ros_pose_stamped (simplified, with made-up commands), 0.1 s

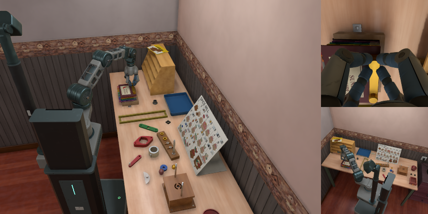R 655 -260 99, 0 -1 -100, -53 -85 0, 18, tips 0 -19 157, 18 0 157, 0 19 157, -19 0 157. Base. Camera -1056 -432 1184, 79 -2 -61, -2 -100 1
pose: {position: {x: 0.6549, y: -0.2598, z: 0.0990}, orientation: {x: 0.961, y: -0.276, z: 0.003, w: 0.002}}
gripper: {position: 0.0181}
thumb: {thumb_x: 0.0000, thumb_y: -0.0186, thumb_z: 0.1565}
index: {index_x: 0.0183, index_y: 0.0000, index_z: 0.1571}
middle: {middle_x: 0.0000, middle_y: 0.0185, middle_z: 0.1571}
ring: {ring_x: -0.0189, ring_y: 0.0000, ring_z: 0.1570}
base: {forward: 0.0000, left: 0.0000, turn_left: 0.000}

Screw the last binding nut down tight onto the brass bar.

pose: {position: {x: 0.6549, y: -0.2597, z: 0.0978}, orientation: {x: 0.950, y: -0.311, z: 0.003, w: 0.003}}
gripper: {position: 0.0032}
thumb: {thumb_x: 0.0000, thumb_y: -0.0111, thumb_z: 0.1530}
index: {index_x: 0.0043, index_y: 0.0000, index_z: 0.1506}
middle: {middle_x: 0.0000, middle_y: 0.0045, middle_z: 0.1506}
ring: {ring_x: -0.0044, ring_y: 0.0000, ring_z: 0.1505}
